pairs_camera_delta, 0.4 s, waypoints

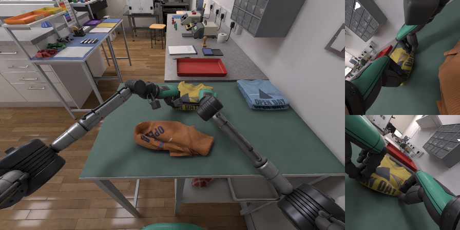R 132 -44 640, 8 38 92, 19 -91 36, 1, tips 14 36 125, 20 51 126, 4 52 126, -13 47 122, -27 49 109. L 16 -42 638, 26 54 80, -81 57 -12, 0, tips 14 -44 124, 20 -50 126, 1 -51 127, -13 -47 121, -28 -49 109. Base. Head 0 42. Camera 1353, 0 -69 -72

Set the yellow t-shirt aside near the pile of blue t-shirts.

R: position x=+0 y=-9 z=-7 rotation rx=-0.1 ry=+0.0 rz=+0.0 grip=-1 thumb thumb_x=+5 thumb_y=+35 thumb_z=-17 index index_x=-1 index_y=-20 index_z=-9 middle middle_x=+1 middle_y=-9 middle_z=-5 ring ring_x=+0 ring_y=-1 ring_z=+0 little little_x=+0 little_y=+0 little_z=+0 | L: position x=-1 y=-9 z=-6 rotation rx=-0.1 ry=-0.1 rz=+0.0 thumb thumb_x=+5 thumb_y=-31 thumb_z=-16 index index_x=-1 index_y=+19 index_z=-8 middle middle_x=+4 middle_y=+13 middle_z=-7 ring ring_x=+0 ring_y=+0 ring_z=+0 little little_x=+0 little_y=+0 little_z=+0 | base forward=+0 left=+0 turn_left=+0.0 | head pan=+0.0 tilt=+0.1
